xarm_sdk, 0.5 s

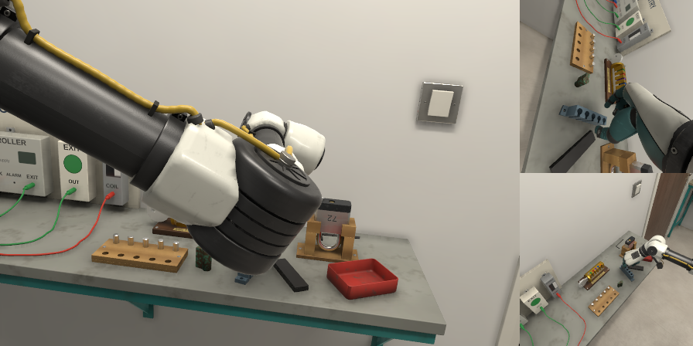R 453 -488 86, 23 -18 -96, 61 79 0, 26, tips 15 18 124, 15 75 125, 7 43 74, -10 40 66, -21 39 59. Base. Camera -321 -466 441, 96 -3 -29, -1 -100 7
arm.set_servo_cartesian([452.6, -488.3, 86.4, 180.0, 17.2, 142.1])
arm.set_gripper_position(230)
arm.move_thumb(15.3, 18.1, 124.5)
arm.move_index(15.4, 74.7, 125.0)
arm.move_middle(6.6, 43.3, 74.1)
arm.move_ring(-10.0, 40.4, 65.6)
arm.move_little(-21.4, 38.6, 59.2)
base.move(0.0, 0.0, 0.0)

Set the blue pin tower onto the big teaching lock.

arm.set_servo_cartesian([452.4, -488.3, 83.5, 179.8, 22.0, 157.2])
arm.set_gripper_position(229)
arm.move_thumb(15.3, 17.8, 124.2)
arm.move_index(15.4, 75.5, 125.2)
arm.move_middle(6.6, 43.3, 74.2)
arm.move_ring(-10.1, 40.4, 65.8)
arm.move_little(-21.0, 38.6, 58.8)
